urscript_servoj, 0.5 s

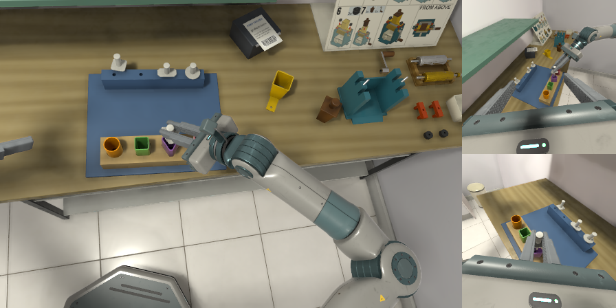R joints 77 42 -77 115 -99 46 2, 617 -10 1014, 28 74 -62, 94 -35 0, 17. L joints 58 63 -13 142 -91 79 32, 491 229 1219, 64 -57 -51, -65 -76 4, 128. Torso joints 689. Base. Camera 318 -108 1773, 34 -7 -94, 22 -96 16
servoj([1.3387, 0.7384, -1.3383, 2.0017, -1.7243, 0.8041, 0.0341]) # right
rq_move(222) # right
servoj([1.0073, 1.1062, -0.2201, 2.4803, -1.5856, 1.3703, 0.5644]) # left
rq_move(0) # left
set_torso([0.689])
set_base([0.000, 0.000, 0.0000])

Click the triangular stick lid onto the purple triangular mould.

servoj([1.3023, 0.7433, -1.3751, 1.9954, -1.7636, 0.7579, 0.0215]) # right
rq_move(237) # right
servoj([1.0131, 1.1049, -0.2219, 2.4790, -1.5841, 1.3734, 0.5661]) # left
set_torso([0.688])
